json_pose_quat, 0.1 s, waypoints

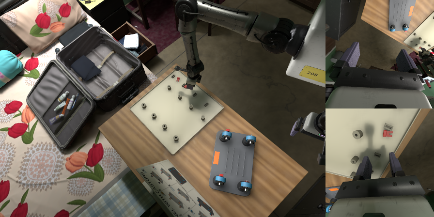R 123 -585 106, 4 -16 -99, -98 -20 0, 46. L 368 -18 526, 0 0 -100, 0 -100 0, 94. Base. Camera 753 -222 1299, -31 -33 -89, -48 87 -15
{"right": {"position": [0.123, -0.585, 0.106], "rotation": [0.052, 0.771, -0.631, 0.065], "gripper": 0.046}, "left": {"position": [0.368, -0.018, 0.526], "rotation": [0.000, 1.000, 0.000, 0.000], "gripper": 0.094}, "base": [0.000, 0.000, 0.000]}

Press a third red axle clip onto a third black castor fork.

{"right": {"position": [0.106, -0.616, 0.069], "rotation": [0.013, 0.704, -0.709, 0.012]}}
